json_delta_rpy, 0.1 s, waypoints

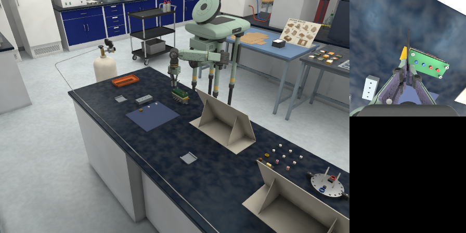R 562 94 124, 0 0 -100, -35 94 0, 4. Base. Camera 1719 1460 1027, -54 -63 -56, -76 65 0

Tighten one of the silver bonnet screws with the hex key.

{"arm": {"position": {"x": 2.3, "y": -1.9, "z": 0.0}, "rotation": {"roll": 0.0, "pitch": 0.0, "yaw": 29.5}, "grip": 0.00}, "base": {"forward": 0.0, "left": -0.1, "turn_left": 0.0}}
